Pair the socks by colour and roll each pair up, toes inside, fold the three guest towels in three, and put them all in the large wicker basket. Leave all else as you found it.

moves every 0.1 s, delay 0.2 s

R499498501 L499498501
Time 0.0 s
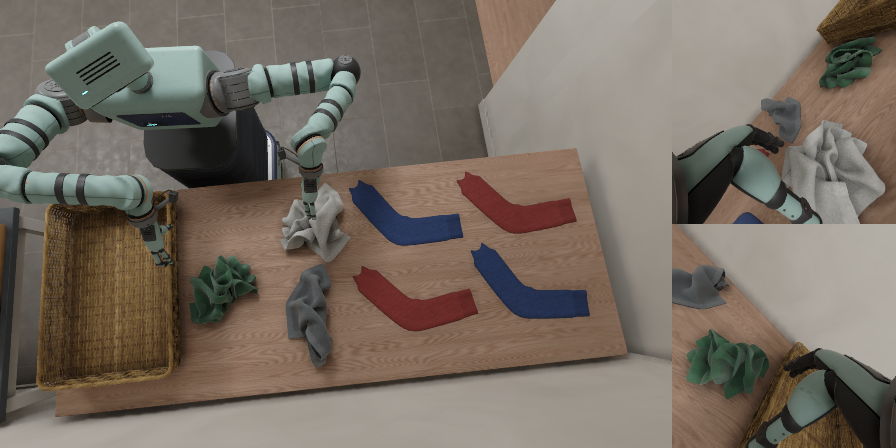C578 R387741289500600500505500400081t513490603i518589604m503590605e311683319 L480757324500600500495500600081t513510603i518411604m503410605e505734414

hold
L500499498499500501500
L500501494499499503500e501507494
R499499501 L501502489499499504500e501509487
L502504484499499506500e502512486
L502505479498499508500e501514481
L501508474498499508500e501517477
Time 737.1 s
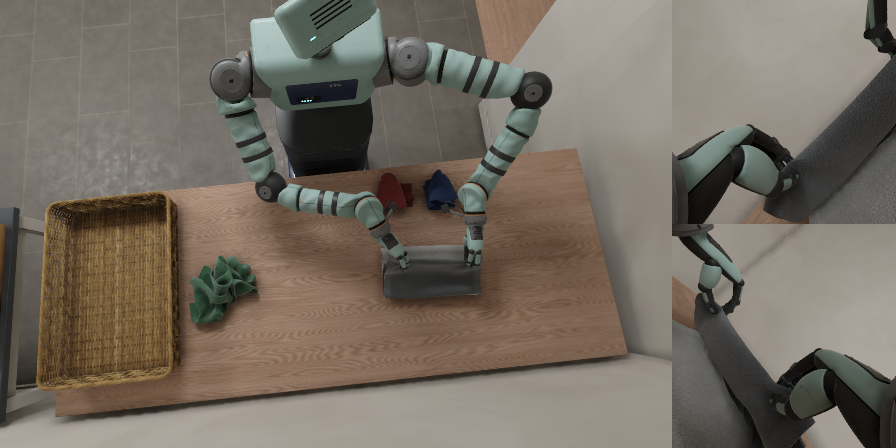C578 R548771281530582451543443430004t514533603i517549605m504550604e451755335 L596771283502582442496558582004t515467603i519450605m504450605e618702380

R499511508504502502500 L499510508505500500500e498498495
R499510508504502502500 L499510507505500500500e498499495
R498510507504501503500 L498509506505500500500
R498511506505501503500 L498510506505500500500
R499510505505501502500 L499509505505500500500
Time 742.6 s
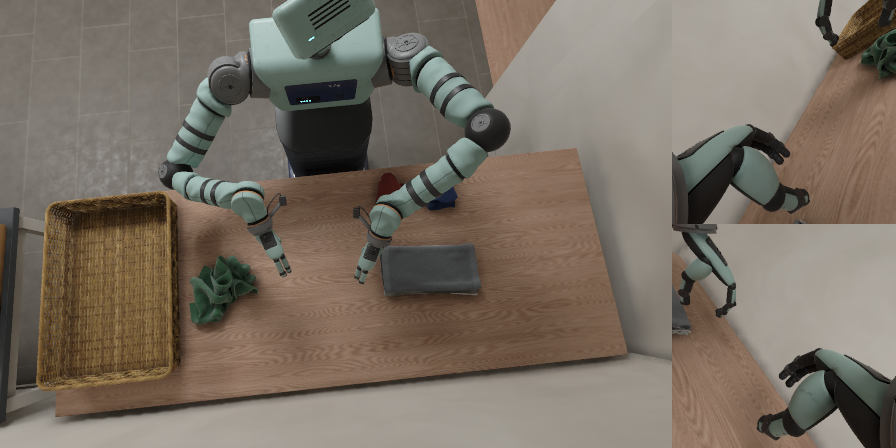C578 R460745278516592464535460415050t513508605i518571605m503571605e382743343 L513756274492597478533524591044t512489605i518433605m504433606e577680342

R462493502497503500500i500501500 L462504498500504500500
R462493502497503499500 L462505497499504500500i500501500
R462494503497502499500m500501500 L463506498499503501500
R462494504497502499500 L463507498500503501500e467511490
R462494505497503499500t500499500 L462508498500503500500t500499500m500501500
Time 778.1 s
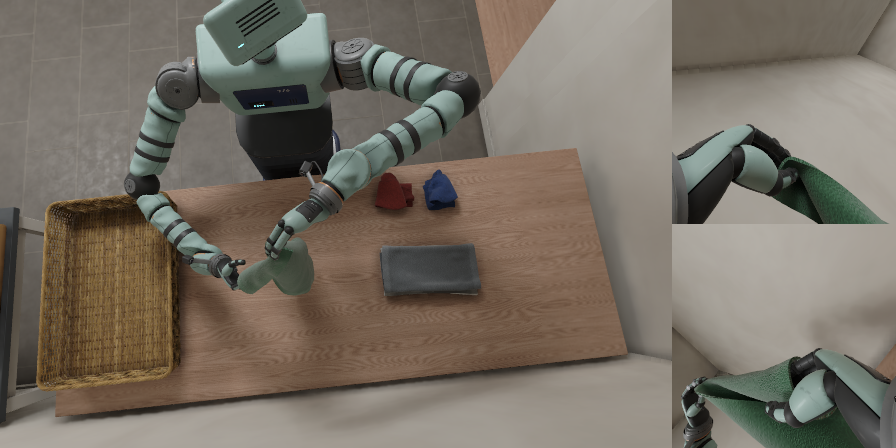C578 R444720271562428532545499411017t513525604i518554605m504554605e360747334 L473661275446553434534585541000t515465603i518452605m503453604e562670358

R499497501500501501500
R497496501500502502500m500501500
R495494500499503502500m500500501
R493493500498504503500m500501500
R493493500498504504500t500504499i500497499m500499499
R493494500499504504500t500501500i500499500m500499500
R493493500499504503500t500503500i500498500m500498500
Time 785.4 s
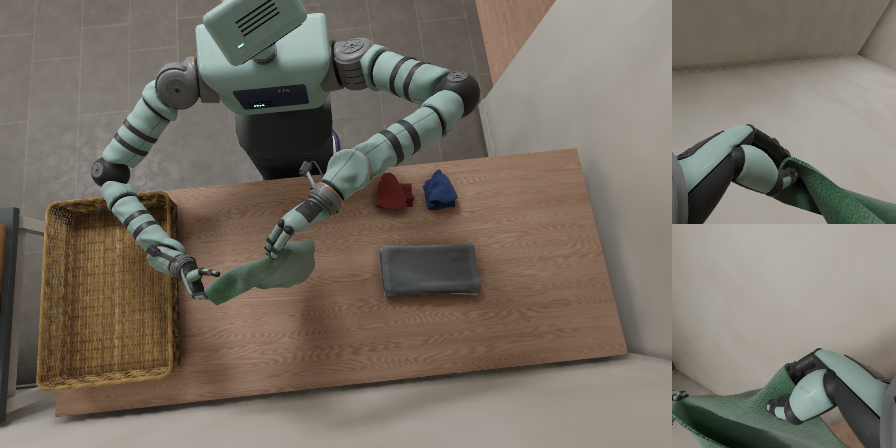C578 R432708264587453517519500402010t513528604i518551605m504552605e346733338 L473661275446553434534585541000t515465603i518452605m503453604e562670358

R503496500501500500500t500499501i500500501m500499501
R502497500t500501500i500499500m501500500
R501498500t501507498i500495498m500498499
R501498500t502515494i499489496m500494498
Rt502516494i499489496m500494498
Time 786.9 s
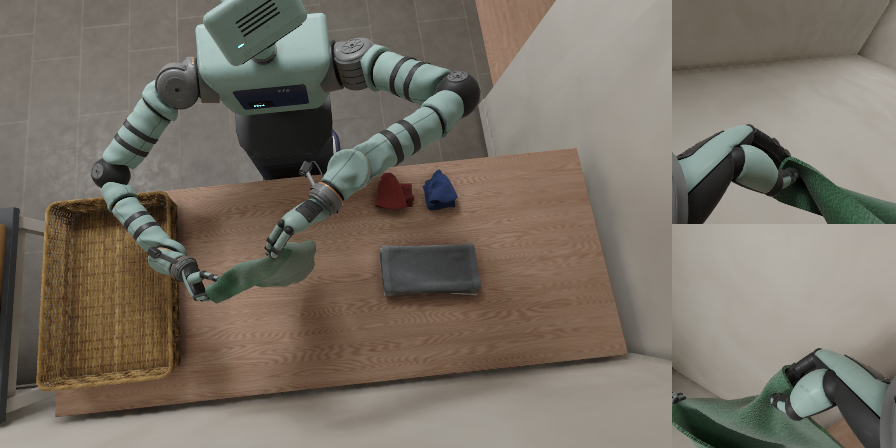C578 R433708262587453516519501402000t513535603i517547605m504546604e347732336 L473661275446553434534585541000t515465603i518452605m503453604e562670358

hold
Rm500496498
Ri500488495
hold
Rt502516493
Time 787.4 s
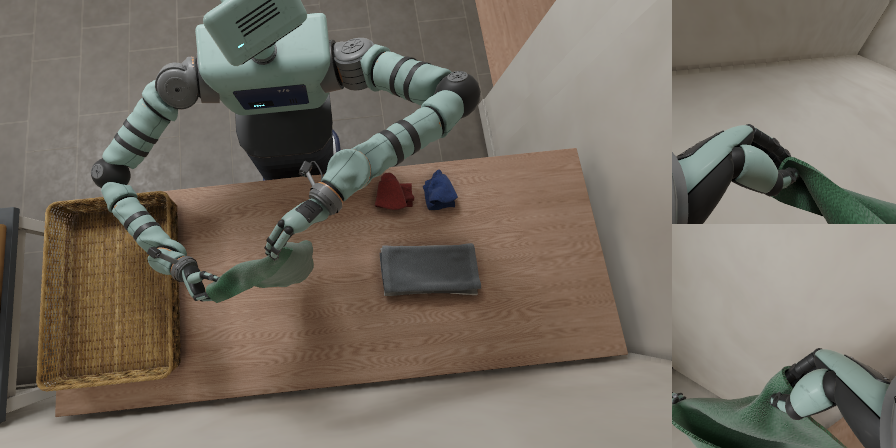C578 R433708263587453517519501402000t513535603i517547605m503546604e347732336 L473661275446553434534585541000t515465603i518452605m503453604e562670358

hold
hold
hold
hold
hold
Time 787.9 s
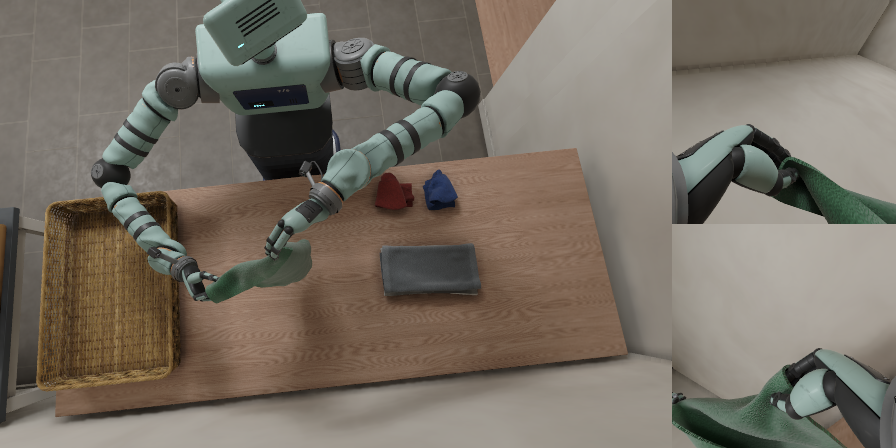C578 R433708263587453517519501402000t513535603i518546605m503546604e347732336 L473661275446553434534585541000t515465603i518452605m503453604e562670358

hold
hold
hold
hold
hold
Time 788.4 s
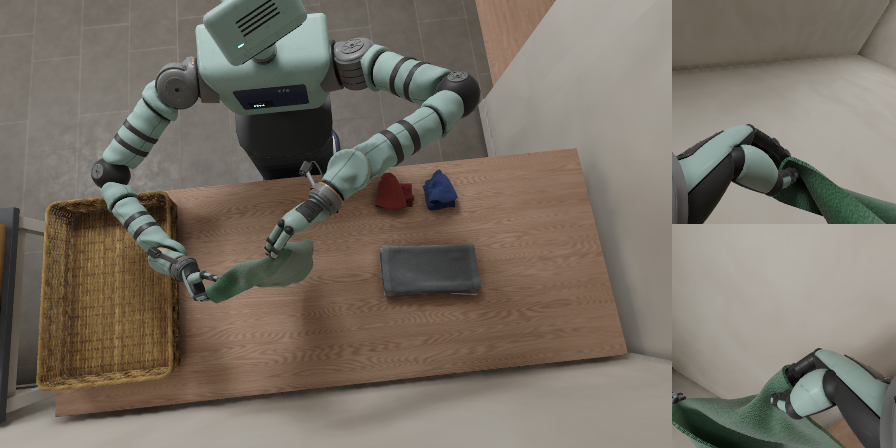C578 R433708263587453517519501402000t513535603i518546605m503546604e347732336 L473661275446553434534585541000t515465603i518452605m503453604e562670358

hold
hold
hold
R501496501499500502500 L504498501
R502493501499501504500 L508499500500499500500
R503490502499502505500 L513499500501498500500
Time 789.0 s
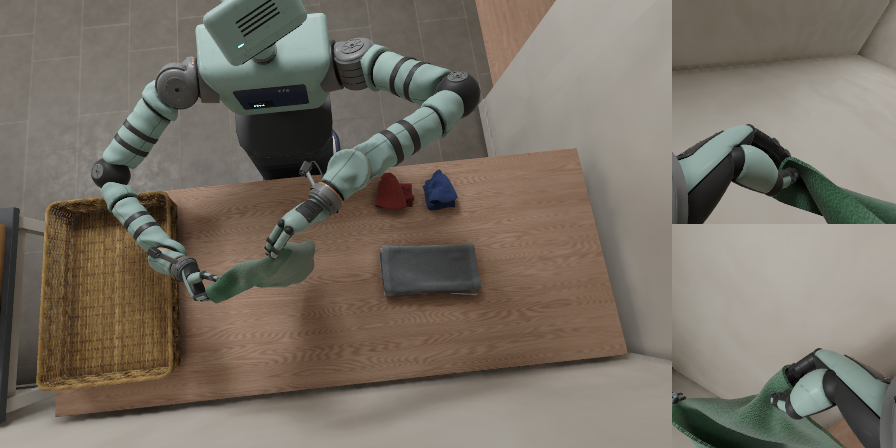C578 R433708262587453517519501402000t513535603i518546605m503546604e347731336 L473661275446553434534585541000t515465603i518452605m503453604e562670358

R505489502498503507500 L516500500501498500500
R506487502498503508500 L517500500501498499500
R505487501499504508500 L517501499501498499500
R505486501499504508500 L517500498501498499500
R505486501499504508500 L516501498501497499500
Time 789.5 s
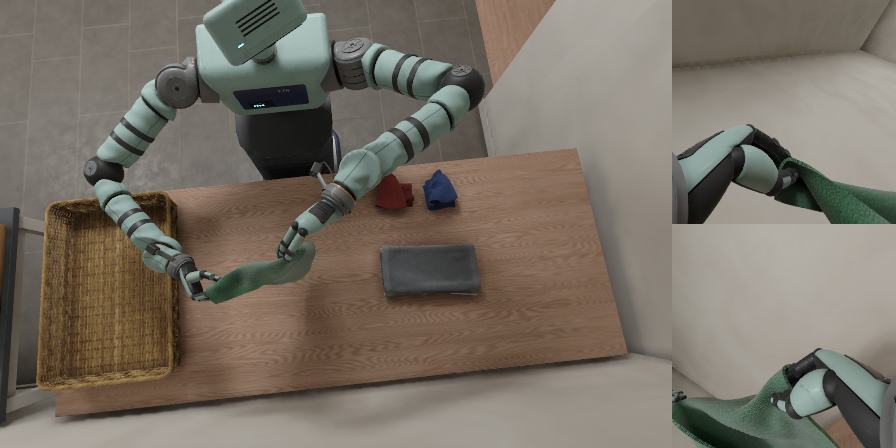C578 R435703262593465514514500401000t513535603i518546605m503546604e345724336 L481662274449554433533584543000t514465603i518452605m503453604e565669363

R505486501499504508500 L516501498501497499500
R505486501499504508500 L516501498501497499500
R506486502499504508500 L516502498501497500500e503498506
R506485502499505509500 L517503498501497500500
R507485501500505509500 L516502498501497499500
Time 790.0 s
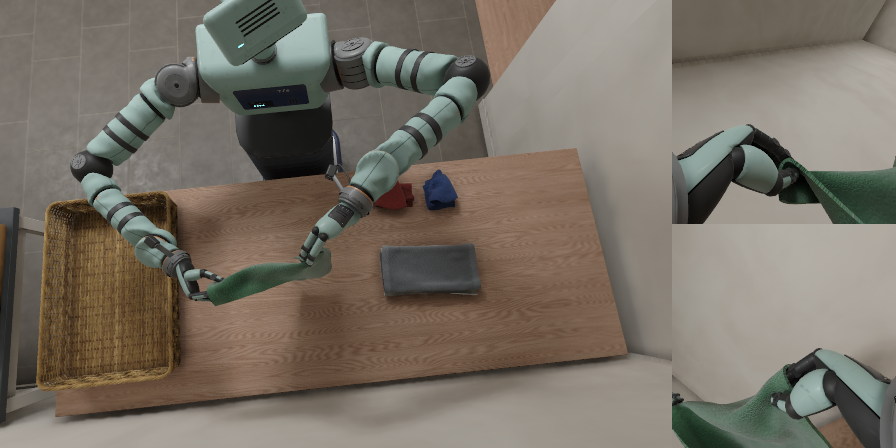C578 R438697262598479507507500400000t513535603i518546605m503546604e344713335 L490664272453556432532583547000t514465603i518452605m503453604e568668367

R508485502500505509500 L516503497501496499500
R507485501500506509500 L516503497501496499500
R507484501500506509500e506470499 L515503497501497499500
R507483501500505510500e507469500 L513503497501497499500
R507482500500505511500 L513503496501497499500
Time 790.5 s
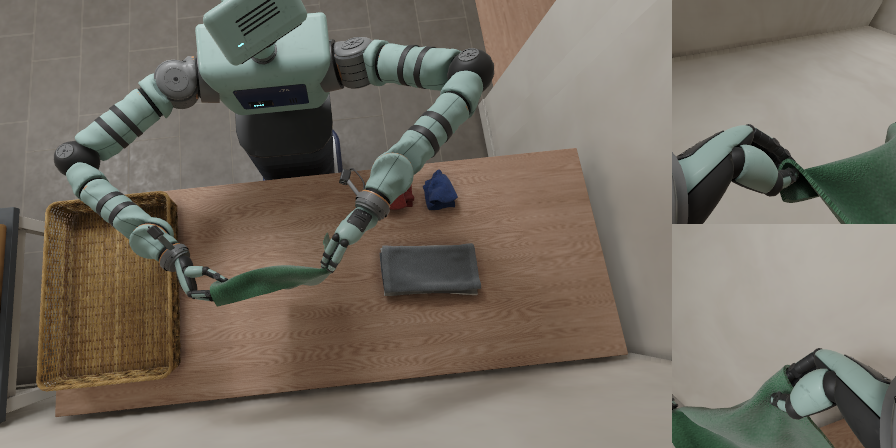C578 R442690261600496497497499400000t513535603i518546605m503546604e345698335 L499666270458558430530581550000t514465603i519452605m503453604e569668370

R507482500500506512500 L512502496501497499500
R506482500499506511500 L511502496502497499500
R505484500499505509500 L509502497
R504489501500504507500 L506501498501498500500
R502494501500502504500
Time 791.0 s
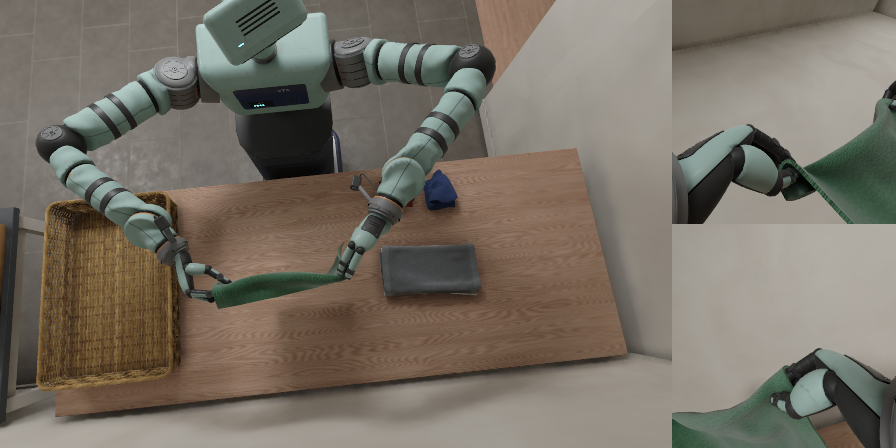C578 R445681260598516486487497401000t513535603i518547605m503546604e350681337 L506669267463561430528579554000t514465603i519452605m503453604e569667371

hold
hold
hold
R500498502
hold
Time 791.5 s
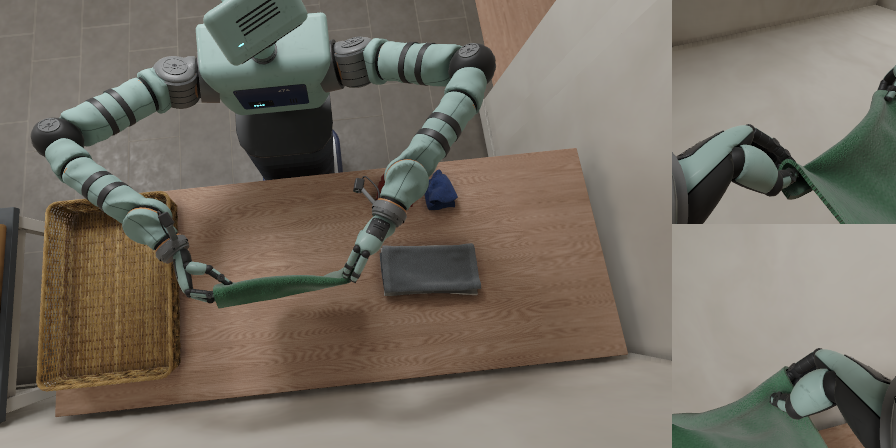C578 R446680260596521484484496401000t513535603i518547605m503546604e351678337 L507669266464561430527579555000t514465603i519452605m503453604e569667371

hold
hold
hold
hold
hold
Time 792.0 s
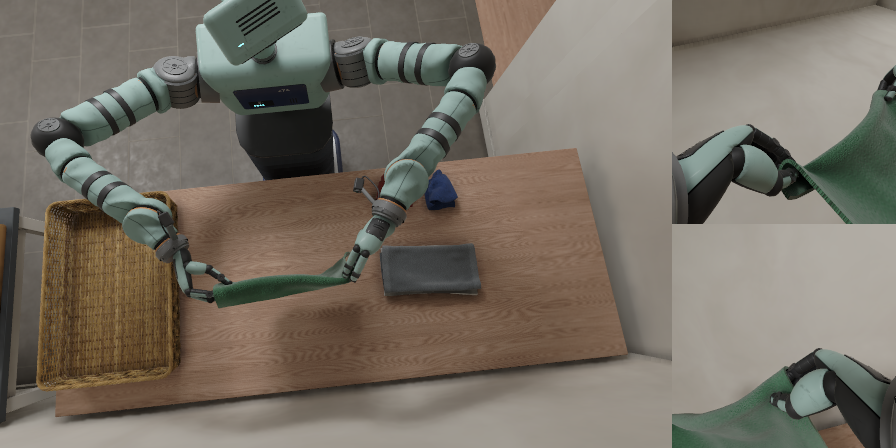C578 R446679260596521484484496401000t513535603i518547605m503546604e351678337 L507669266464561430527579555000t514465603i519452605m503453604e569667371

hold
hold
hold
hold
hold
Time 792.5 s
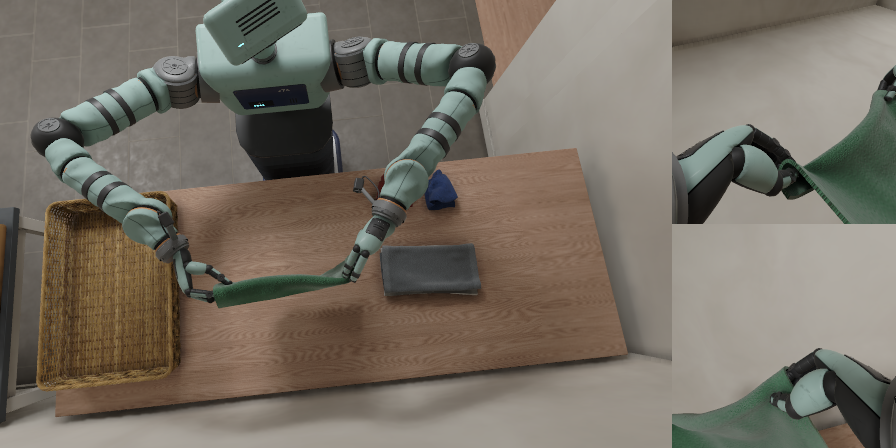C578 R446680260596521484484496401000t513535603i518547605m503546604e351678337 L507669266464561430527579555000t514465603i519452605m503453604e569667371

hold
hold
hold
hold
hold
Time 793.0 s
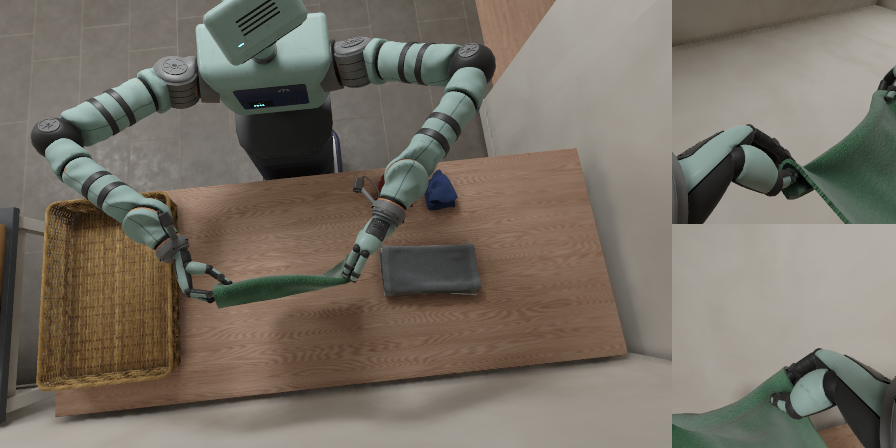C578 R446680260596521484484496401000t513535603i518547605m503546604e351678337 L507669266464561430527579555000t514465603i519452605m503453604e569667371

hold
hold
hold
hold
hold
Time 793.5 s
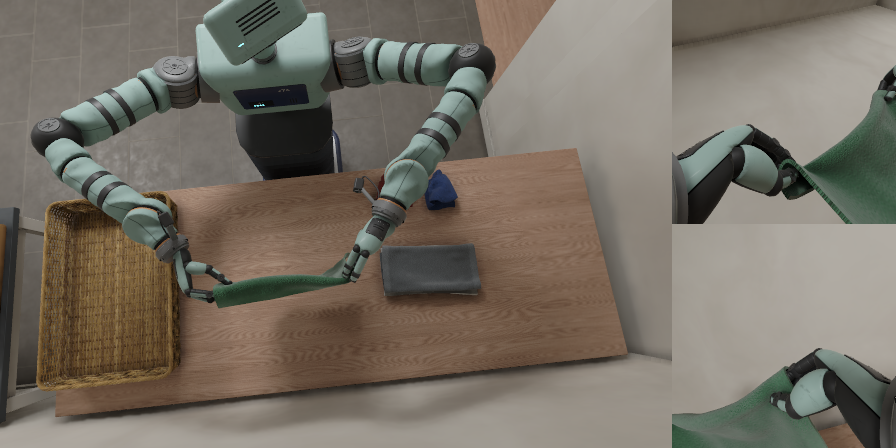C578 R446680260596521484484496401000t513535603i518547605m503546604e351678337 L507669266464561430527579555000t514465603i519452605m503453604e569667371

hold
hold
hold
R499498496499501500500 L499499495500503500500
R498498489499503501500 L498499488500505500500
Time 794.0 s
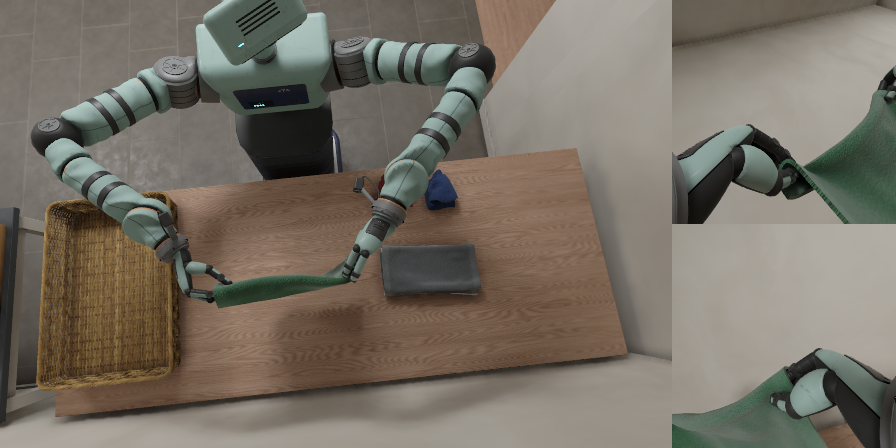C578 R446680260596521484484496401000t513535603i518547605m503546604e351678337 L507669266464561430527579555000t514465603i519452605m503453604e569667371

R497499482499505501500 L497499481499507500500
R496500478498506501500 L498499477499509500500
R496500477498506502500 L498499476499509500500
R497499478498506502500 L498498477498507500500
R498498480498506501500e513502490 L498500479498505501500
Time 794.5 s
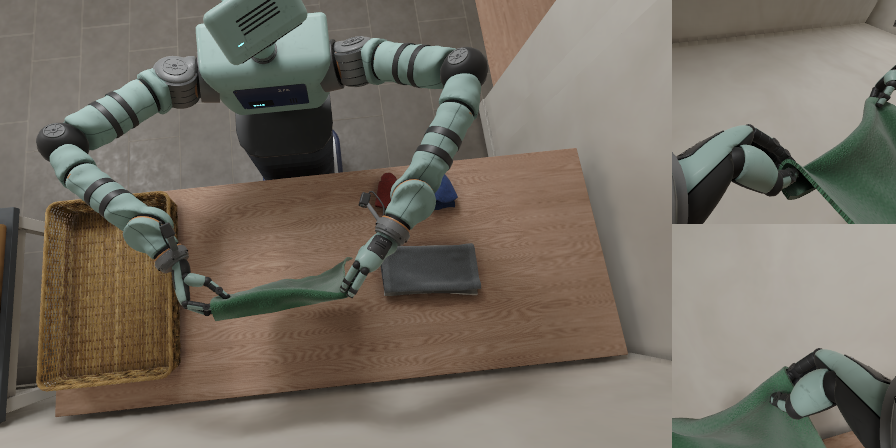C578 R445680251595522476477494403000t513535603i518547605m503546604e356680333 L506669257455561435534579550000t514465603i519452605m504453604e560662363

R499499481498506501500e514503489 L499500481498504501500
R500499481498506502500e514505489 L500500481
R500500482498506502500e515507487 L501500482499500501500
R501502482497507502500e514508489 L501502482498499502500
R502503482497507501500 L501503481497497502500
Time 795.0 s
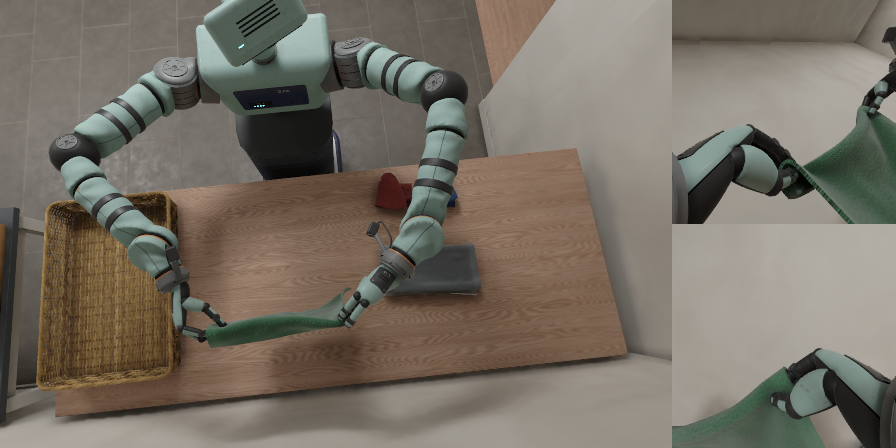C578 R444681238591525466467490406000t513535603i518547605m503546604e362682328 L506670244449559437538581546000t515465603i519452605m504453604e551665352

R503505482497507502500 L502506481497496502500
R503505482497507502500 L502506482497495502500
R502506483497506502500 L501507484497495502500
R502506485497506502500 L501507485497495502500
R502508488498506502500 L501507487497495502500
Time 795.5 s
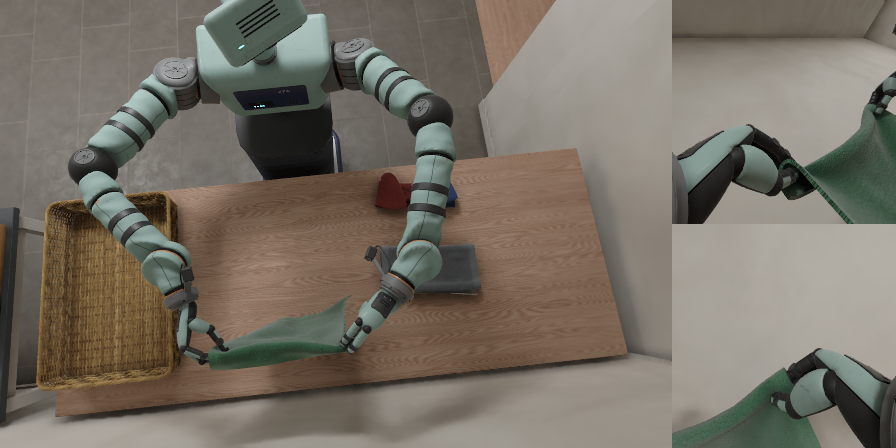C578 R446684227585526453456483412000t513536603i518547605m503546604e370687322 L507674233451554432532584544000t514465603i519452605m504453604e547673344

R502508491499505501500 L501508490498496501500
R501508494499503501500 L501509494498497501500
R500508497499502501500 L501508498
R500508501 L500509502
R499509504500500500500 L499509505
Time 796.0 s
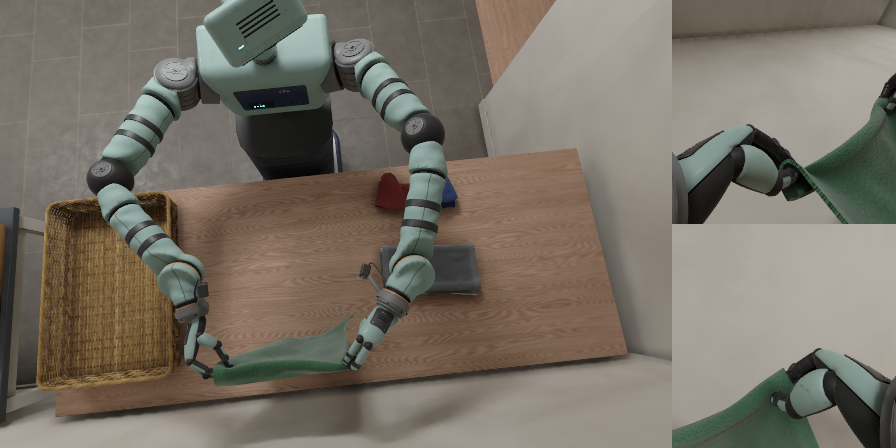C578 R446689220580527446450479416000t513536603i518547605m503546604e375691319 L507679226455550426527586543000t514465603i519452605m503453604e546680339

R499510507501498500500e497509499 L499509507
R499511509501497501500e495508500 L498510509500501499500
R499510510501497501500e494507501 L498512511501503499500
R498512511502497500500e492510501 L499513512
R498512512502496500500e492510501 L499512513501503500500
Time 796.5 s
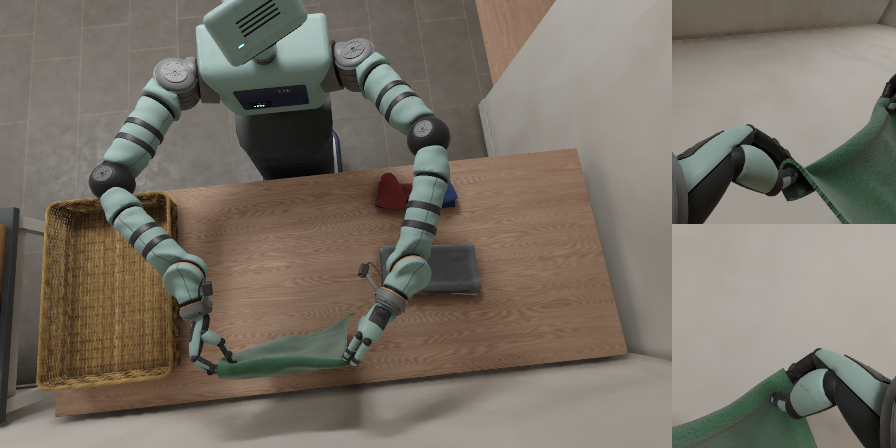C578 R446695222581528448452480415000t513536603i518547605m503545604e371696319 L507685228454551427528586542000t514465603i519452605m503453604e551683341

R499513512502496500500e492513501 L499513513501503499500
R498511512501497500500 L499512513501503499500
R498513512501497501500 L498513513502503499500
R499512512501496501500 L499512513501503499500
R499512513501496500500 L499513513501503499500
